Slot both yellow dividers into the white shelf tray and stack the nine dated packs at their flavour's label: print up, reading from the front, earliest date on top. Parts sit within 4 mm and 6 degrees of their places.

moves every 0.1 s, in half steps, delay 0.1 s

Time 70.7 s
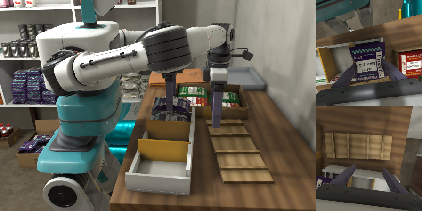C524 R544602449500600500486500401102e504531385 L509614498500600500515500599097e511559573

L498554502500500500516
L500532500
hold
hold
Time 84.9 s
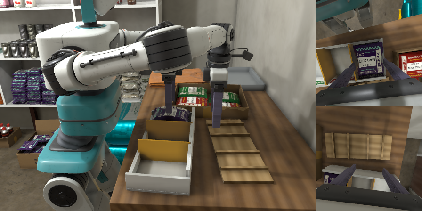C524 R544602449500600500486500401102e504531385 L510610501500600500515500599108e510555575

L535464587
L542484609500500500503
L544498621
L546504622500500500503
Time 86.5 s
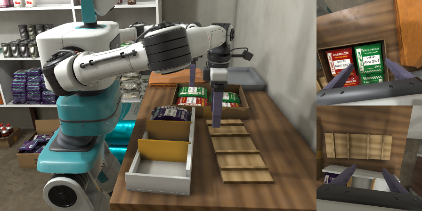C524 R544602449500600500486500401102e504531385 L541619585499600499515501599123e472557612

hold
hold
hold
hold
L502516498
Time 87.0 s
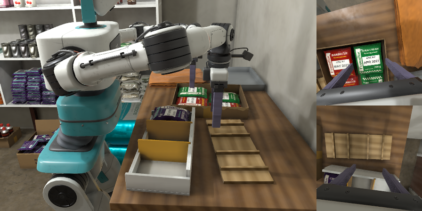C524 R544602449500600500486500401102e504531385 L541619585499600500515500599123e471557612

L502534496
L502550496
L500556498
L500548500
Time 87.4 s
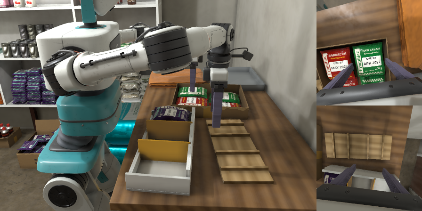C524 R544602449500600500486500401102e504531385 L542627584499600500515501599123e472560612

L500534502
L500518500
hold
hold
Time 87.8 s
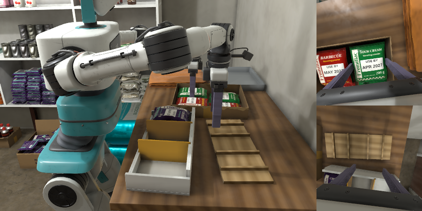C524 R544602449500600500486500401102e504531385 L542633585500600500515500599123e472561611

L500502500500500500490
L500502500500500500490
L500500500500500500490
hold
L500500500500500500490
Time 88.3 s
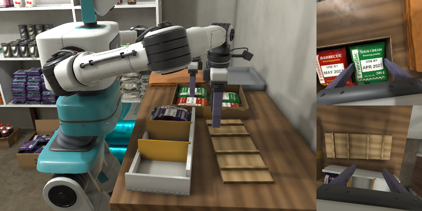C524 R544602449500600500486500401102e504531385 L542633585500600500515500599115e472561611

L500500500500500500490
L500500500500500500490
L500502500500500500490
L500502500500500500493
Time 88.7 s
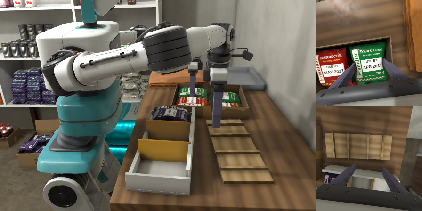C524 R544602449500600500486500401102e504531385 L542633585500600500516500599101e472561611

hold
hold
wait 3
L500480500
L500454500
